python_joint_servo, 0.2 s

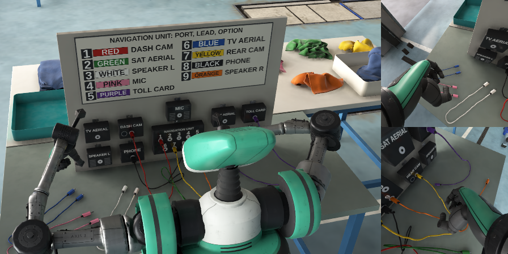R joints 124 43 -112 121 -105 86 -10, 498 -127 135, 37 37 -85, 15 -93 -33, 12, tips 18 28 106, 18 66 108, 6 44 74, -10 41 66, -22 39 60. L joints 137 92 -104 117 -99 89 -98, 459 397 247, 11 -41 -91, -61 -74 26, 12, tips 17 -28 107, 17 -66 108, 6 -44 75, -10 -40 66, -22 -39 59. Torso joints 204. Base. Camera -829 367 1272, 79 -23 -57, -25 -97 3
right.servo_j([2.157, 0.751, -1.962, 2.112, -1.826, 1.505, -0.170])
right.gripper.move(0.012)
right.move_thumb(0.018, 0.028, 0.106)
right.move_index(0.018, 0.066, 0.108)
right.move_middle(0.006, 0.044, 0.074)
right.move_ring(-0.010, 0.041, 0.066)
right.move_little(-0.022, 0.039, 0.060)
left.servo_j([2.393, 1.614, -1.813, 2.036, -1.721, 1.561, -1.705])
left.gripper.move(0.012)
left.move_thumb(0.017, -0.028, 0.107)
left.move_index(0.017, -0.066, 0.108)
left.move_middle(0.006, -0.044, 0.075)
left.move_ring(-0.010, -0.040, 0.066)
left.move_little(-0.022, -0.039, 0.059)
torso.move(0.204)
base.move(0.000, 0.000, 0.000)

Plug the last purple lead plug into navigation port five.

right.servo_j([2.233, 0.911, -2.049, 2.207, -1.902, 1.523, -0.372])
right.move_index(0.017, 0.065, 0.108)
right.move_middle(0.006, 0.044, 0.075)
right.move_little(-0.021, 0.039, 0.060)
left.servo_j([2.394, 1.613, -1.813, 2.037, -1.722, 1.562, -1.704])
left.move_thumb(0.017, -0.028, 0.106)
left.move_index(0.017, -0.067, 0.107)
left.move_middle(0.006, -0.043, 0.075)
left.move_ring(-0.010, -0.041, 0.066)
left.move_little(-0.021, -0.039, 0.059)
